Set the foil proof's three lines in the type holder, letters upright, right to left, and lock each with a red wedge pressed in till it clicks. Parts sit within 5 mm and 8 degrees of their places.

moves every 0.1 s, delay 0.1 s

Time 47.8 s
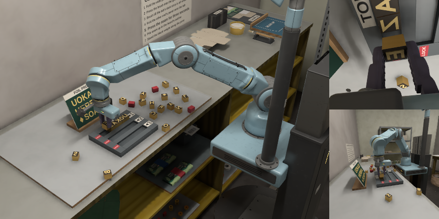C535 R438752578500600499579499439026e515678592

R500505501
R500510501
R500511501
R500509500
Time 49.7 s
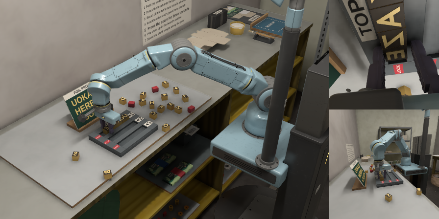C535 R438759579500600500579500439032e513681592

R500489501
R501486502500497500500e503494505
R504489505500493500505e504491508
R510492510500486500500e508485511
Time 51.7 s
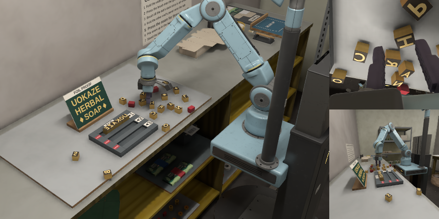C535 R482755622500600499504501600037e544653634

R506505505500491500500
R502503502
R500501501
hold
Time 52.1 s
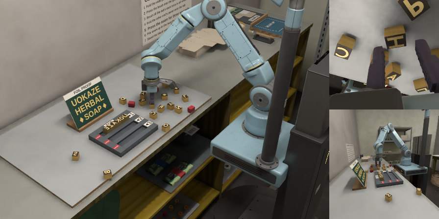C535 R484757624500600499492501600037e545653638

hold
R500505500501500500500
R500511500
R500514499
R500513499
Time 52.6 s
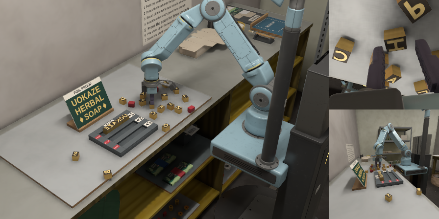C535 R484759624500600500492500600037e544654637

R500508500
hold
hold
R500500500500500500463
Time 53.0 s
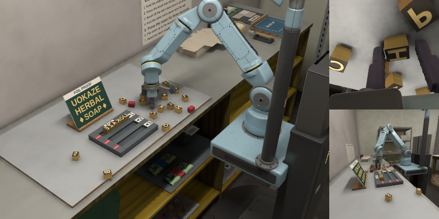C535 R484762624500600500492500600037e542655638

hold
hold
hold
hold
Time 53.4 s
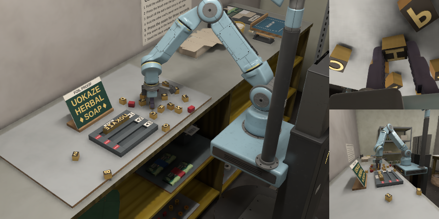C535 R484762624500600500492500600026e542655638

hold
hold
hold
R500488499
R500476499e512491500
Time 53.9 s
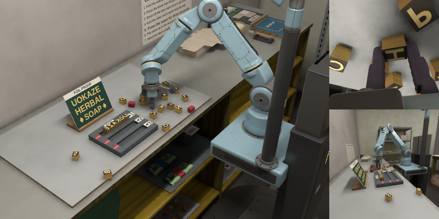C535 R484762624500600500492500600026e542655638

R499471498500498500500
R497475495500496499500
R493482485500490500500
R489490474500483500500
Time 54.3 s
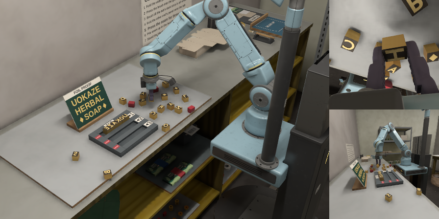C535 R483751622501600500487500599026e547651637

R484496464500476500500
R482499456500471500500
R480501453500469500500
R480502454500469500500
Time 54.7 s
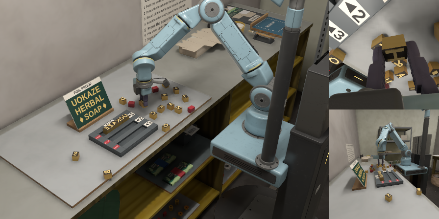C535 R476749605501600500451500587026e541654632

R483504461500474500500
R487504469500480500500
R492504480500487500500
R496503490500493501500
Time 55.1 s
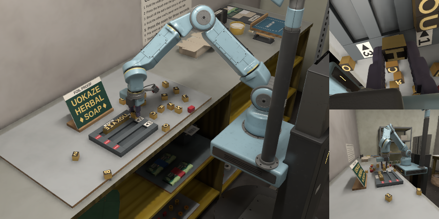C535 R470751590501600501423500564026e532660626

R498501497500497501500
hold
hold
hold
R501506500
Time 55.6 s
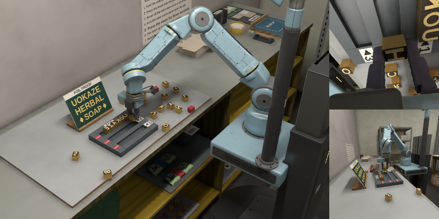C535 R469751588500600501421500561026e530661625

R501511500499500500500
R500511500
R500508501
R501508500e496505503
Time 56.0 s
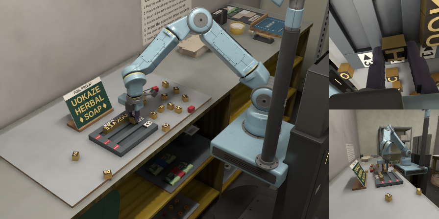C535 R469755588500600500421500561026e529663625

R501507501
R501506501
R501504500
R500502500
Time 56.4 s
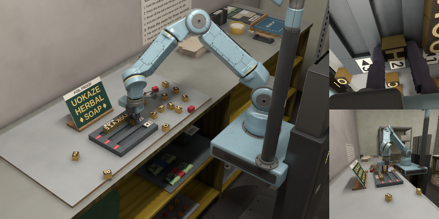C535 R470758589500600500421500561026e528664626

hold
hold
R500500500500500500510
R500500500500500500506
hold
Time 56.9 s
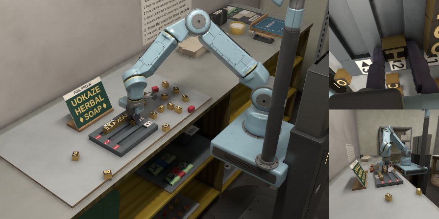C535 R470759589500600500421500561030e528664626

hold
hold
hold
R500494500
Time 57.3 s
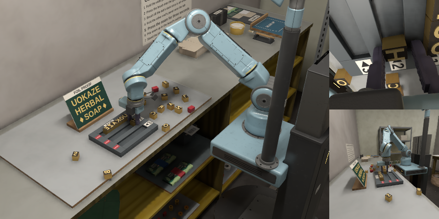C535 R470759589500600500421500561032e528664626

R501489500
R502486503500501500500
R504488509500501499505
R508491521500502500500
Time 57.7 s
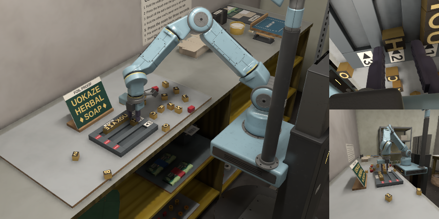C535 R470754589500600500421500561032e530662626

R513495533500503500500
R518498544500504500500
R521500552500505500500
R522500556500506500500e527491529
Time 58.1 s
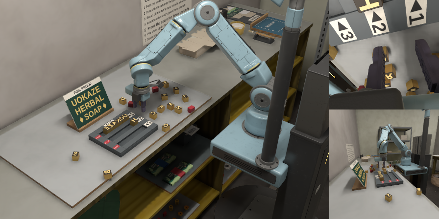C535 R478752608500600500425500566037e540656636

R522499557500506500500
R522500556500506500500
R523500556500505500500
R523500556500505499500
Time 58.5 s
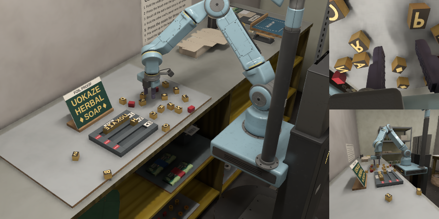C535 R486752630500600500430500572037e549654645

R522500556500506500500
R522502555500506500500
R522505554500505500500
R518507546500504500500e516506521
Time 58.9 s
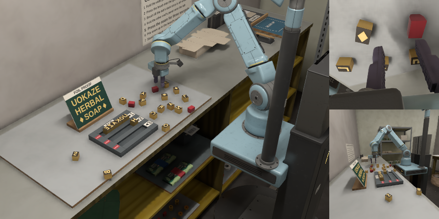C535 R496753654500600499437501577037e560652654

R514508536501503500500e512507517
R509508523501502500500
R505506511
R502502504500501500500
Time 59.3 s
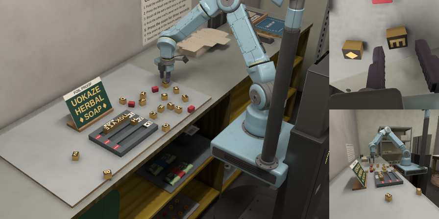C535 R501756668500600500440500580037e565655661

hold
hold
hold
R499503499
R499506499500499499500
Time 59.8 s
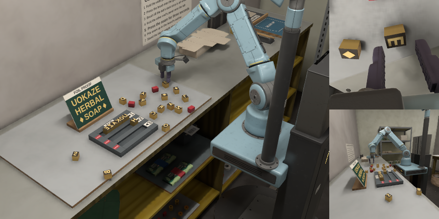C535 R501756668500600500440500580037e565655661

R500510500
R500511500
R500511500
R500508500
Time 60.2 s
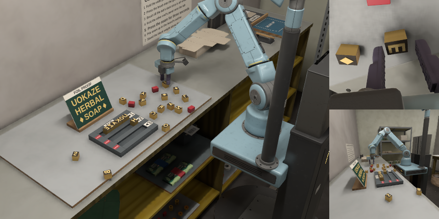C535 R501760668501600500440501580037e563657663

R500505500
hold
hold
R500499500500500500463
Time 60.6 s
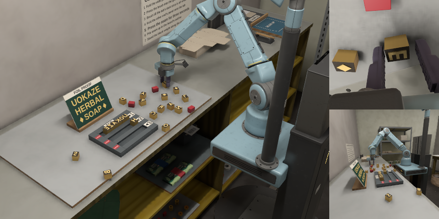C535 R501763668501600500440501580037e562658663

hold
R500500500
hold
hold
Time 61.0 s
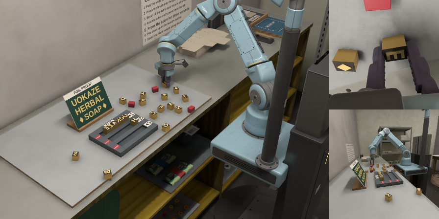C535 R501762668501600500440501580026e562658663

hold
R500488500
R500477499
R499472497501502500500
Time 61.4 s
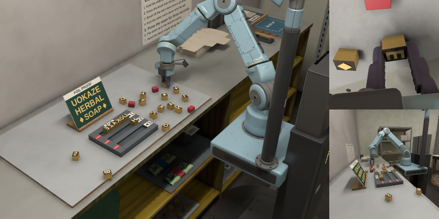C535 R501761668501600499440501580026e563657663

R497474495500506500500
R493481488500513500500
R490490480500521500500
R484496470500530500500
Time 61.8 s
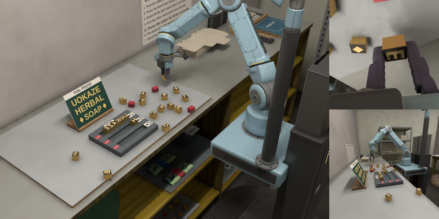C535 R499750664501600500452501588026e564651655

R482498464500537500500
R480499461501540500500
R480500461501540500500e479498476
R479500461500540500500
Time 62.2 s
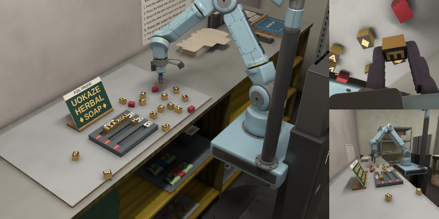C535 R492749651501600500497500600026e558650647

R480500462500540500500
R480500461500540500500
R480499461500541500500
R480499461500541500500
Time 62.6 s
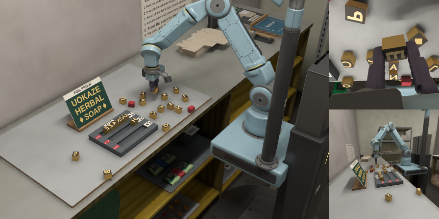C535 R484749634501600500555499584026e549650635

R480500460500541500500
R480500461500541501500
R481500462500540501500
R481500462500540500500e484507473
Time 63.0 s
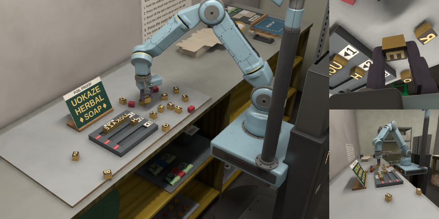C535 R475749616500600500593500536026e541651622

R480500461500540500500e484509473
R480500462500540500500
R481502463500538500500
R484503468500533501500
